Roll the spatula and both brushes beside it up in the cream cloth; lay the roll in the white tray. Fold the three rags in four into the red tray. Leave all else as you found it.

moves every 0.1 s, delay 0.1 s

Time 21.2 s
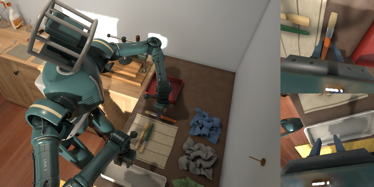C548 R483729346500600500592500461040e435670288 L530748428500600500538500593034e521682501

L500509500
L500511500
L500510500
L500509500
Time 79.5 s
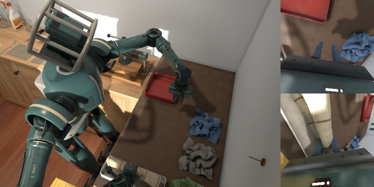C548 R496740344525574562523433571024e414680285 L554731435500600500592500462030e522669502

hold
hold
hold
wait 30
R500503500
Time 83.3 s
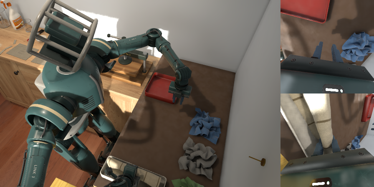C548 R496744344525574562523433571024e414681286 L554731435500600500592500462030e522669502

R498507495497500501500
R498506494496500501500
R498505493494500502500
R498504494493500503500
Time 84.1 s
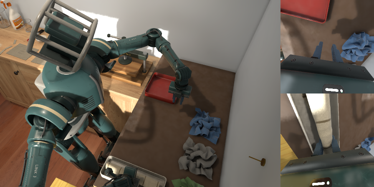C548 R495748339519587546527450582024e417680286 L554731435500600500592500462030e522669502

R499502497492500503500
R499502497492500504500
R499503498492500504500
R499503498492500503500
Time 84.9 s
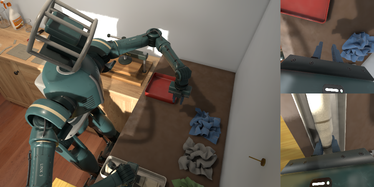C548 R494750337510597524531474592024e426680286 L554731435500600500592500462030e522669502

R499503499492500503500
R499502498492500503500
R499502498492500503500
R500502499492500503500
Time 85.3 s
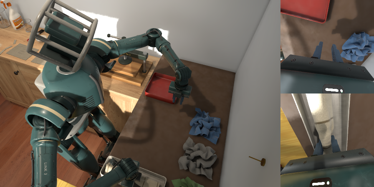C548 R494751337505599512532487594024e431679288 L554731435500600500592500462030e522669502

R500502499492500503500
R500502499492500504500
R500502499492499503500
R500501499495500502500
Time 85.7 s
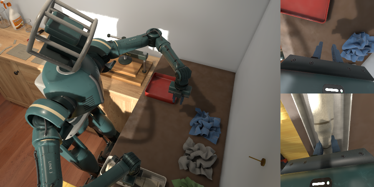C548 R494752336501600501532499595024e437678289 L554731435500600500592500462030e522669502

hold
R500500500500500500500
hold
hold
hold
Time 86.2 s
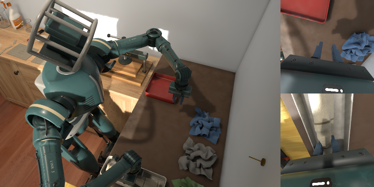C548 R494752336500600500532500595024e438678290 L554731435500600500592500462030e522669502

hold
hold
hold
hold
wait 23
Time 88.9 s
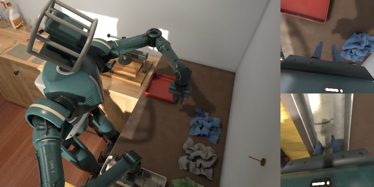C548 R494752336500600500532500595024e438678290 L554731435500600500592500462030e522669502

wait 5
R500500501
R500500501500500500504
R500500502
R500500502500500500510
R501500502500500500506
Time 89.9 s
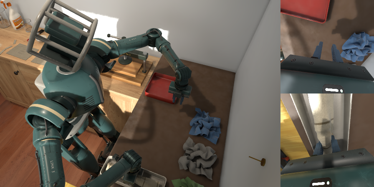C548 R494752337500600500532500595033e439678290 L554731435500600500592500462030e522669502

R501500501500500500507
R500499501
R500499501500500500520
R501500502
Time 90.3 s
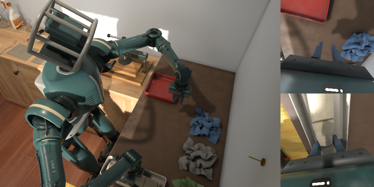C548 R494752338500600500532500595050e439678290 L554731435500600500592500462030e522669502

R501499502
R500495501
R500491500
R500489500
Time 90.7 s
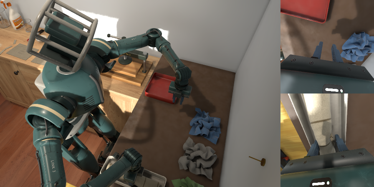C548 R494750338500600500532500595050e439678290 L554731435500600500592500462030e522669502

R500488500
R500488500
R500489500
R500489499
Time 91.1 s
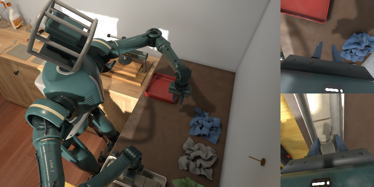C548 R494745338500600500532500595050e439676290 L554731435500600500592500462030e522669502

R501488499
R502484499
R504480499
R506478498e502488501 Le500501500
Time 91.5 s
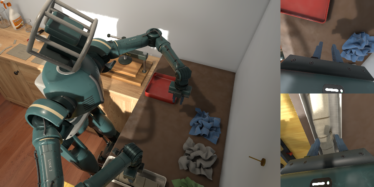C548 R495738338500600500532500595050e438673289 L554731435500600500592500462030e522669502

R505479498
R503487499
hold
hold
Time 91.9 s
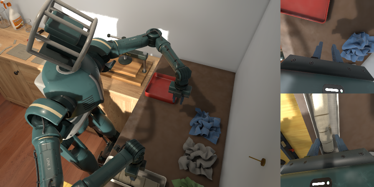C548 R496732337500600500532500595050e439670290 L554731435500600500592500462030e522669503

hold
R505499505501506500500 L504500500500496500500
R511498509503512500497 L508500501500492500500
R514498512503514500500 L510500501500491500500
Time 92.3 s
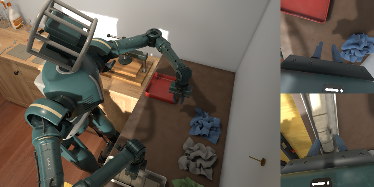C548 R500731340500600503543497590047e441670290 L556731435500600500595500469030e522669502

R514498512503514500500 L510500500499490500500
R515497513504515500500 L509500500499490500500
R516497514504516500500 L509500500499489499500
R517498514504516500500 L510500500500489499500
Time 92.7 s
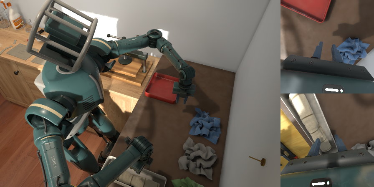C548 R506730346501600508562493578047e447671293 L560731435501600499599499484030e522670501

R517498515504516500497 L510500501500489500500
R517498515504516500500 L510500500499489500500
R518498516504516500500 L509500500499489499503
R519499516504516500500e516498510 L509500500499489499500e500500498
